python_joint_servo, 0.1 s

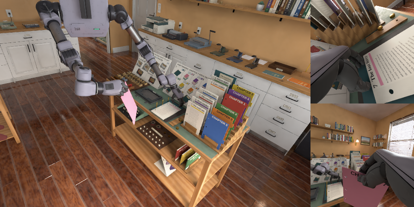R joints 48 -17 51 65 -88 -45, 565 137 355, -41 63 -66, 36 78 52, 0, tips 15 41 123, 21 52 125, 5 50 125, -12 43 56, -28 41 50. L joints -13 37 66 24 -24 28, 334 627 21, 0 1 -100, -87 -49 0, 51, tips 13 -14 125, 24 -81 125, 5 -80 125, -11 -40 66, -27 -37 60. Torso joints 628. Base. Camera 1421 -39 867, -76 33 -56, 34 94 8
right.servo_j([0.838, -0.302, 0.899, 1.142, -1.539, -0.778])
right.gripper.move(0.000)
right.move_thumb(0.015, 0.041, 0.123)
right.move_index(0.021, 0.052, 0.125)
right.move_middle(0.005, 0.050, 0.125)
right.move_ring(-0.012, 0.043, 0.056)
right.move_little(-0.028, 0.041, 0.050)
left.servo_j([-0.227, 0.654, 1.149, 0.421, -0.411, 0.495])
left.gripper.move(0.051)
left.move_thumb(0.013, -0.014, 0.125)
left.move_index(0.024, -0.081, 0.125)
left.move_middle(0.005, -0.080, 0.125)
left.move_ring(-0.011, -0.040, 0.066)
left.move_little(-0.027, -0.037, 0.060)
torso.move(0.628)
base.move(0.000, 0.000, 0.000)

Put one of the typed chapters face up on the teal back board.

right.servo_j([0.836, -0.301, 0.904, 1.142, -1.542, -0.775])
right.move_thumb(0.019, 0.073, 0.106)
right.move_index(0.019, 0.034, 0.116)
right.move_middle(0.005, 0.032, 0.114)
left.servo_j([-0.227, 0.644, 1.143, 0.409, -0.400, 0.504])
left.move_thumb(0.017, -0.014, 0.125)
left.move_index(0.024, -0.080, 0.124)
left.move_ring(-0.012, -0.040, 0.066)
left.move_little(-0.027, -0.038, 0.059)
